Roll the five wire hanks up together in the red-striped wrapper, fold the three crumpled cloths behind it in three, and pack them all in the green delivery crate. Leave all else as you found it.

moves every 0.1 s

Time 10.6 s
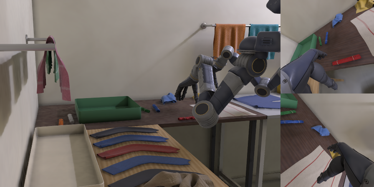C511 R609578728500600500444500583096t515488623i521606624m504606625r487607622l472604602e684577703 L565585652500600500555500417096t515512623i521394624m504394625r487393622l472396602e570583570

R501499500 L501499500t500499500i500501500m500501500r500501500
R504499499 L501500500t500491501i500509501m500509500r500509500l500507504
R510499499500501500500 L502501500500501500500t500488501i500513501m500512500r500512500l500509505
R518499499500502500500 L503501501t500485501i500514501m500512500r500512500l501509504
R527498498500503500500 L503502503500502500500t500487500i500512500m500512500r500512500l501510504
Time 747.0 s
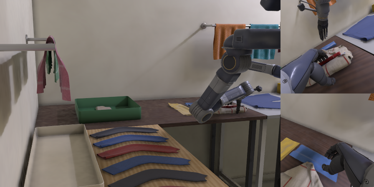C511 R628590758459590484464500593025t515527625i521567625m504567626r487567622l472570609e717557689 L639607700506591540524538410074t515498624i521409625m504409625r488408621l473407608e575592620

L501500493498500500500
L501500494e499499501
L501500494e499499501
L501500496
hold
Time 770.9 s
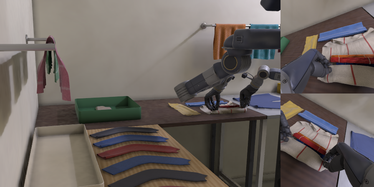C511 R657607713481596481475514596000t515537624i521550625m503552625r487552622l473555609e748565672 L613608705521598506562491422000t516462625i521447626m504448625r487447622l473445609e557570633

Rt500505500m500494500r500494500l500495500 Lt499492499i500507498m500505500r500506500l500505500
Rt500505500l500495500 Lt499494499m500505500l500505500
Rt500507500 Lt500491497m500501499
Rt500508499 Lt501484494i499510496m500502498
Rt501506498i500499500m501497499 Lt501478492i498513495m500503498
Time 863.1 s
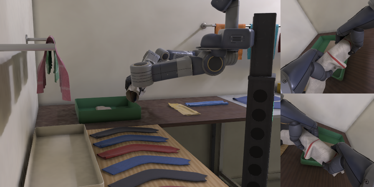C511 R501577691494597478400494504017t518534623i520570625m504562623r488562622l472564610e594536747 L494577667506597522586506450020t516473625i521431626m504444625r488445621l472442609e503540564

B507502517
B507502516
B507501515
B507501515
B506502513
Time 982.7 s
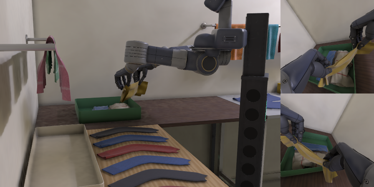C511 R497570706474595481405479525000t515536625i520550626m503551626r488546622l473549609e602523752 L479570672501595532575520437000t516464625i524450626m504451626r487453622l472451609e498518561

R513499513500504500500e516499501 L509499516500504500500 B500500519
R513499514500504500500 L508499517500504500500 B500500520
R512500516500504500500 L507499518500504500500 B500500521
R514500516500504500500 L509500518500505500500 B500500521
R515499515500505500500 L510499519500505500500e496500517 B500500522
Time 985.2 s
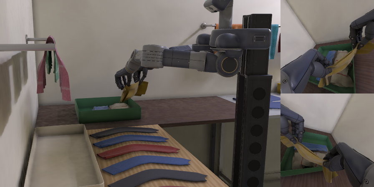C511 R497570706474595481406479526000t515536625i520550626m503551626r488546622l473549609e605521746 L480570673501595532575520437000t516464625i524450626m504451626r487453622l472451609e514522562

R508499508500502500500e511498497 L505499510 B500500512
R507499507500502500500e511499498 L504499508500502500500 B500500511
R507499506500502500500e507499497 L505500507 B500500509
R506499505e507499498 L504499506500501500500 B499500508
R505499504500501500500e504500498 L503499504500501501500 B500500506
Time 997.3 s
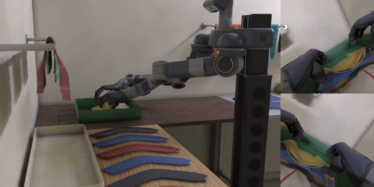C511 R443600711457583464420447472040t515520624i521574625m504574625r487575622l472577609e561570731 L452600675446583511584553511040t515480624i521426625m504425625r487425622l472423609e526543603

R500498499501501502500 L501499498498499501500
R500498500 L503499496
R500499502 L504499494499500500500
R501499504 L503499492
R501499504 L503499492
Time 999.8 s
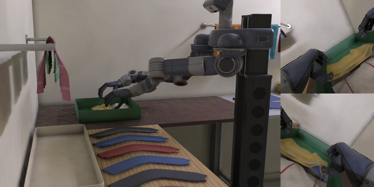C511 R447596718459585467419450471040t515520624i521574625m504575625r487575622l472577609e565567735 L460597669449586509586550511040t515480624i521426625m504425625r487425622l472423609e522538595

R506490500502500496500 L505490500501500496500
R503488500502500495500 L503489500501500495500
R503488499502500495500 L502488500501500495500
R503488499501500495500 L502488500501500495500
R503488500502500495500 L503487500501500495500e499489498
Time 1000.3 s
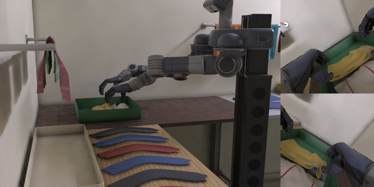C511 R450591718468590470414459469040t515520624i521574625m504575625r487575622l472577609e565559739 L462591669458590511590541512040t515480624i521426625m504425625r487425622l472423609e520534592

R502487499502500495500 L503488501502500495500
R501486499501500495500 L501486501502501495500
R501485499501500494500 L500486499502501494500
R500484499501500494500 L500484499502500494500
R500484498501499495500 L500484500502500495500
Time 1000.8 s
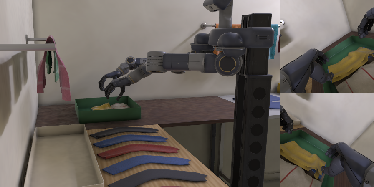C511 R450584719477593472411468469040t515520624i521574625m504575625r487575622l472577609e562549741 L463584670467593514594532513040t515480624i521426625m504425625r487425622l472423609e519530590

R500485499501499495500e490482502 L500484500502500495500
R501485499501500494500e490480502 L500485499502500494500
R500485499501500494500e489482500 L500485499501500494500
R500485499501499495500e489484499 L501486499501501495500
R501491499 L501491500e500495501
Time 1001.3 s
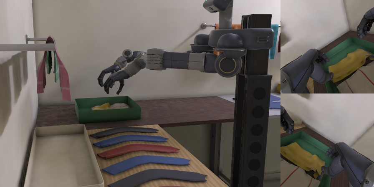C511 R450577719487596474408478467040t515520624i521574625m504575625r487575622l472577609e557539742 L463577670476596517597521513040t515480624i521426625m504425625r487425622l472423609e519527588

R501496499500500499500 L501496499501500499500e500497502
Le501497500
hold
hold
L501498499
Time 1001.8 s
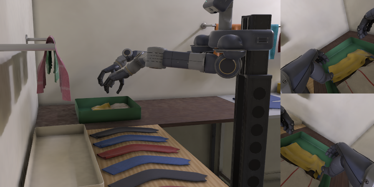C511 R450576719488596473408479467040t515520624i521574625m504575625r487575622l472577609e557539742 L463576671477596518597520513040t515480624i521426625m504425625r487425622l472423609e519525588

hold
R502503498500500502500t500491500i500508500m500508500r500508500l500508500
R502509496500500505500t500490500i500510500m500510500r500510500l500510500
R503514494500501508500
R503515493500501509500t500496500
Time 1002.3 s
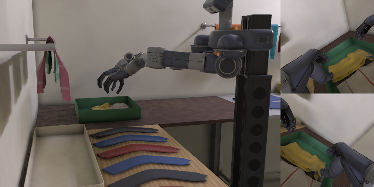C511 R450579717481595473409473467058t515511624i521583625m504584625r487584622l472587609e560544742 L463576671477596518597520513040t515480624i521426625m504425625r487425622l472423609e519525588

R503515494500500509500
R502514494500500509500
R502515494500501508500
R503515494500501508500e510522495
R502515494500500508500e508521494
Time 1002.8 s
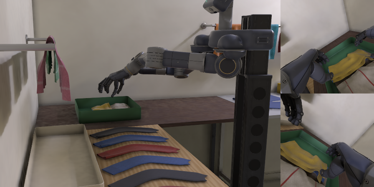C511 R450589714465590473415457468060t515509624i521584625m504584625r487585622l472587609e566556741 L463576671477596518597520513040t515480624i521426625m504425625r487425622l472423609e519525588

R500515496500501508500
R498515496499501508500
R498515497499501507500
R497514497500501506500
R497510497500500504500
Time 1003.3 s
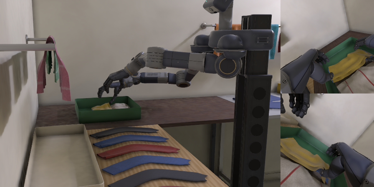C511 R448597713453584473421447470060t515509624i521584625m504584625r487585622l472587609e569569735 L463576671477596518597520513040t515480624i521426625m504425625r487425622l472423609e519525588

R496507498499500503500
R496506498499500502500
R496504498
R496502497500500501500
R495501498
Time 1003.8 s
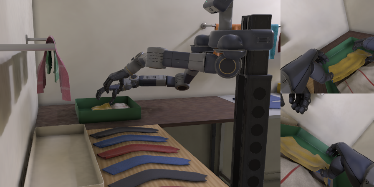C511 R445600712451583472423444470060t515509624i521584625m504584625r487585622l472587609e567573732 L463576671477596518597520513040t515480624i521426625m504425625r487425622l472423609e519525588

R495501498
R496500498
hold
R501499499
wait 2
R500499503
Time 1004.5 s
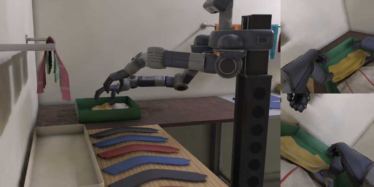C511 R444600712451583472423444471060t515509624i521584625m504584625r487585622l472587609e565573731 L463576671477596518597520513040t515480624i521426625m504425625r487425622l472423609e519525588

R499499506
R499499507e496496501
R499499507
R499499507
R499499506
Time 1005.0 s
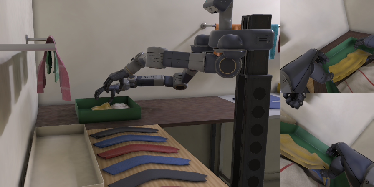C511 R443601716451583472423444471060t515509624i521584625m504584625r487585622l472587609e564572732 L463576671477596518597520513040t515480624i521426625m504425625r487425622l472423609e519525588

R499499506
R499499507
R499499507
R499499507
R499499507
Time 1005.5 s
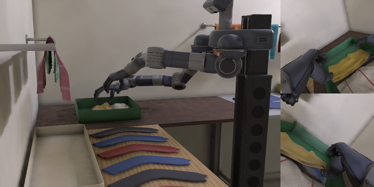C511 R442601719451583472423444471060t515509624i521584625m504584625r487585622l472587609e562572731 L463576671477596518597520513040t515480624i521426625m504425625r487425622l472423609e519525588

R500499506
R500499503
hold
hold
hold
R504497501
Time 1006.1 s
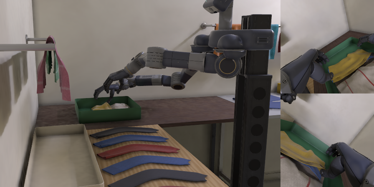C511 R441601722451583472423444471060t515509624i521584625m504584625r487585622l472587609e561571731 L463576671477596518597520513040t515480624i521426625m504425625r487425622l472423609e519525588

R506497503
R506497504
R506497503
R506495502
R506494502500500499500
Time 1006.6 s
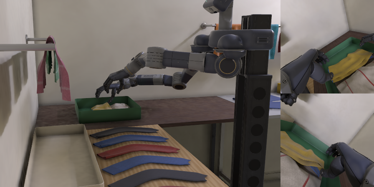C511 R444599724451582472423444471060t515509624i521584625m504584625r487585622l472587609e563571732 L463576671477596518597520513040t515480624i521426625m504425625r487425622l472423609e519525588

R506493502
R506492501501500498500
R506489500501499496500e501486509
R505485500501499494500e498481511
R504484499501499493500e496479510
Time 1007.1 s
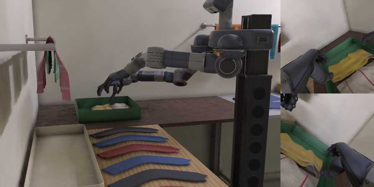C511 R446595725456586473419449469060t515509624i521584625m504584625r487585622l472587609e565566736 L463576671477596518597520513040t515480624i521426625m504425625r487425622l472423609e519525588

R504483498500499493500e495479509
R504482498500499492500e494477509
R503481498500500491500
R503480496501500491500
R503480496501500492500
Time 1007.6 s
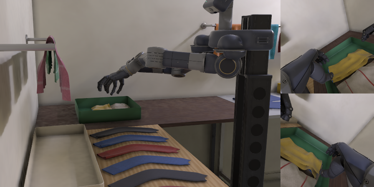C511 R448586724471592473413463468060t515509624i521584625m504584625r487585622l472587609e562553741 L463576671477596518597520513040t515480624i521426625m504425625r487425622l472423609e519525588

R503481496500500491500
R504481497500500491500
R503480497501500491500
R503481497501500492500e490477500
R502488498500500495500e493485499
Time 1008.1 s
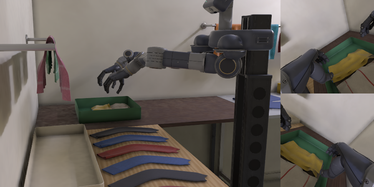C511 R450577723485595474408477468060t515509624i521584625m504584625r487585622l472587609e557541742 L463576671477596518597520513040t515480624i521426625m504425625r487425622l472423609e519525588

Re497495499
hold
R501499499
hold
hold
hold
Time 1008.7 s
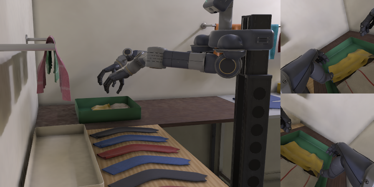C511 R450575723487596474407479468060t515509624i521584625m504584625r487585622l472587609e557539742 L463576671477596518597520513040t515480624i521426625m504425625r487425622l472423609e519525588

hold
hold
R510495495500502500500t500492500i500508500m500508500r500508500l500507498 L506496495500501501500t500509500i500492500m500492500r500492500l501493500
R518491492500503500500t500484500i500516500m500516500r500514500l500513495 L511492492500503501500t500517500i500483500m500484500r500485500l501487500
R522490492500503501500t500480499i500519499m500520500r500517500l500513494 L513489490500503500500t500524500i500477500m500478500r500479500l500482497
R521490492500503501500l500508496 L513489490500503500500t500522499i500479500m500477500r500480500l500483494
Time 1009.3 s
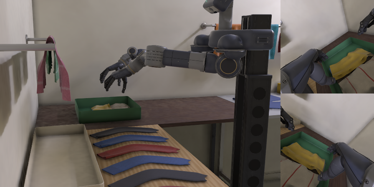C511 R457572720486596474406478472096t515491624i521603625m504603625r487601622l473598605e564538745 L467573667477596518597521510081t515501625i521405626m504405625r487406622l472406607e518523584

R520491492500504500500i500505499r500508500l499507497e520491506 L512490491500503501500t500515498m500484500l499487494
R520491492500504500500l499505497 L512491491500503501500i500493499r500491499
R520491492500503500500 L512491491500503500500r500495499e499492487
R521491491500503501500 L512490491500503500500e499491487
R521491492500503501500l500500501 L513491491500503500500t500501500e500492488
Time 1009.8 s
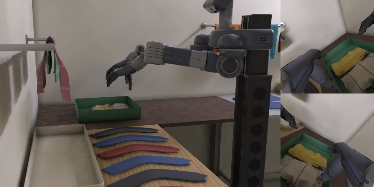C511 R466568716483596476405478478096t515487623i521606624m504606625r487607622l472604602e576533747 L472568664477595520597522504096t515512623i521395625m504394625r487394621l472396602e517519576

R520491492499503500500 L512492490500503500500
R520490492499503500500l501500500 L512491490500503500500
R520490492500503500500l500501499 L512490491500503500500
R520491492500503500500 L512490491500503501500
R520491492500503501500e519489499 L512491491500504501500
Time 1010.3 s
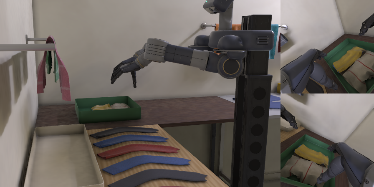C511 R477564713482595476404477484096t515487623i521606624m504606625r487607622l473602603e587529748 L479564659478595521597523499096t515512623i521395625m504394625r487394621l472396602e518516569

R520491492500503501500 L512491491500504500500
R521491492500503500500 L512491490500503500500
R520491492500503500500 L512491490500503500500
R520491492500503500500 L512491491500503500500
R520491492500503500500 L513490491500503501500
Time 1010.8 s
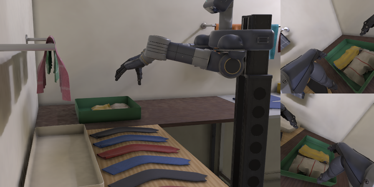C511 R487559709479595477403476490096t515487623i521606624m504606625r487607622l473601604e598524746 L485559654479595522597523492096t515512623i521395625m504394625r487394621l472396602e518513562

R521491492500504500500e520490495 L512490491500503501500
R521491491500503500500e518495495 L512491491501503500500
R519491491500502500500e510524499 L512492491501503500500
R511494495500502500500e503533501 L508495494e503494494
R504498499 Le501495499
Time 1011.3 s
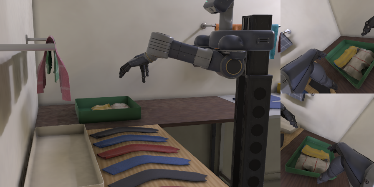C511 R497555705477595479403476496096t515487623i521606624m504606625r487607622l473601604e605529745 L491555651479595524596524488096t515512623i521395625m504394625r487394621l472396602e520510557

R501499500500500500500
hold
hold
hold
hold
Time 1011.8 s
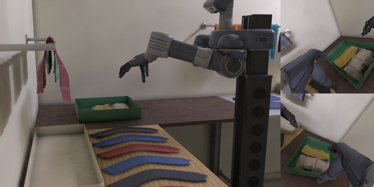C511 R497555705477595478403476495096t515487623i521606624m504606625r487607622l473601604e606530745 L490555651479595524596524488096t515512623i521395625m504394625r487394621l472396602e520510557

hold
hold
hold
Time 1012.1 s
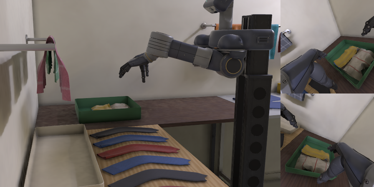C511 R497555706477595478403476495096t515487623i521606624m504606625r487607622l473601604e605530745 L490555651479595524596524488096t515512623i521395625m504394625r487394621l472396602e520510557

hold
hold
hold
hold
hold
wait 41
done
